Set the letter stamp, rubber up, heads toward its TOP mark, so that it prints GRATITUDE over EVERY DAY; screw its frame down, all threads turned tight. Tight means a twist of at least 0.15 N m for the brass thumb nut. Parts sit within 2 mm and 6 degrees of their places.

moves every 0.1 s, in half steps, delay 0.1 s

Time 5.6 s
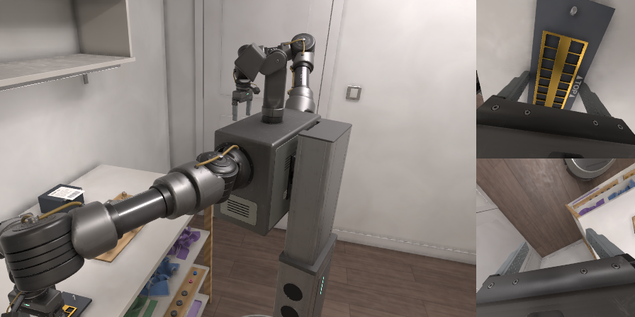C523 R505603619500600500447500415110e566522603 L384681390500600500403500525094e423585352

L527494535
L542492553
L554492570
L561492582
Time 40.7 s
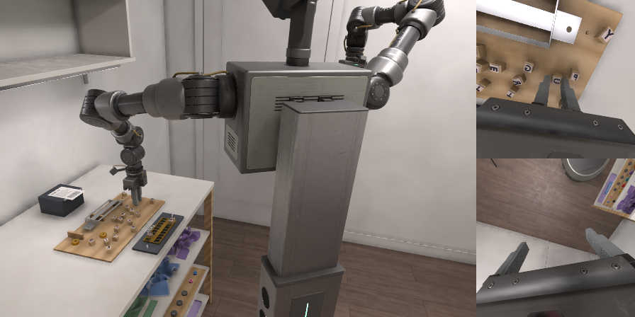C523 R617563594500600500405500470110e652481543 L398678540500600500521500598021e390566497

hold
hold
hold
L500484500
L500456500
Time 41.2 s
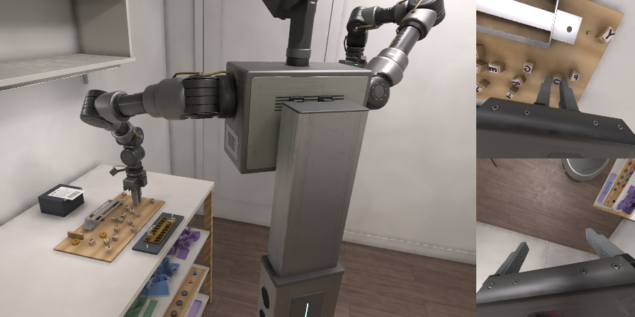C523 R617563594500600500405500470110e652481543 L398678541500600500521500598017e390565496

L510442484500486500500
L525446455500462500500
L545464420500434500500
L560480394500408500500e474492423
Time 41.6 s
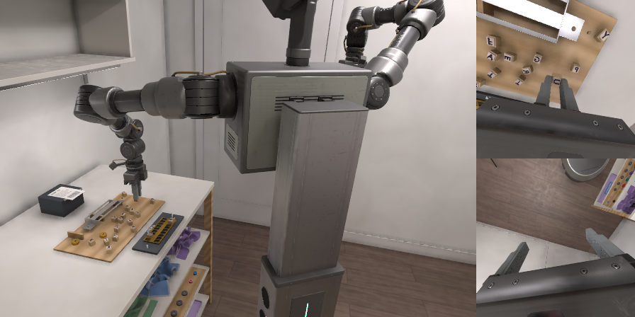C523 R617563594500600500405500470110e652481543 L402668535500600500504500600017e386560487

L570492378499390498500
L573498376499384498500
L571502377499384498500
L570504381499390498500
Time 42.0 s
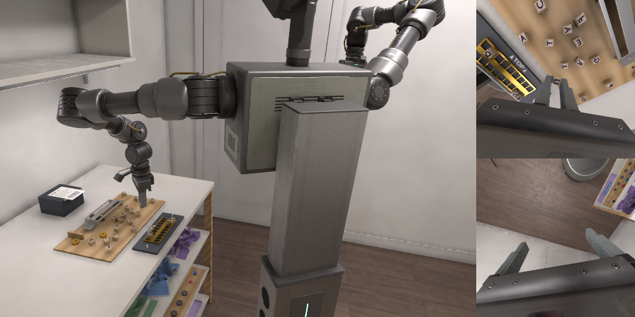C523 R617562594500600500405500470110e652481543 L415666512499600500436499577017e382562472

L561510393499406498500
L548518417499430498500e500514469
L530522449499456498500e501512486
L513520478
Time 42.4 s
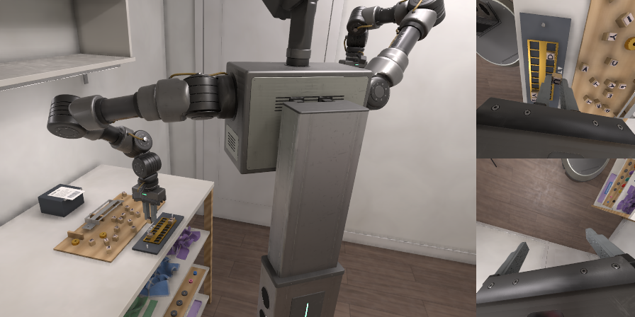C523 R617562594500600500405500470110e652481543 L426668492500600500404500528017e382565465

L503516495
L500512500
L500506500
L500502500
